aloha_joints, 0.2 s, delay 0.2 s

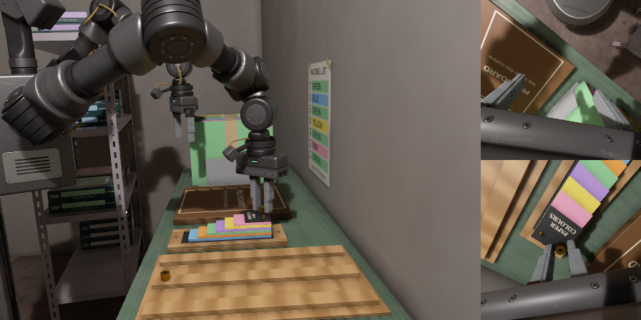R joints -51 132 35 103 -62 19 112, 497 -444 71, 0 0 -100, -42 91 0, 22. L joints 142 -13 -129 96 -31 45 -155, 455 -48 192, 0 0 -100, 0 100 0, 110. Torso joints 612. Base. Camera 87 -1175 349, 43 88 -20, 89 -45 -4
[2.482, -0.223, -2.260, 1.678, -0.540, 0.790, -2.700, 1.00, -0.889, 2.299, 0.617, 1.790, -1.086, 0.338, 1.957, 0.20, 0.612, 0.000, 0.000, 0.000]

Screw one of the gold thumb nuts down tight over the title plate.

[2.484, -0.222, -2.260, 1.678, -0.540, 0.792, -2.701, 1.00, -0.846, 2.332, 0.530, 1.807, -1.012, 0.354, 1.032, 0.20, 0.611, 0.000, 0.000, 0.000]
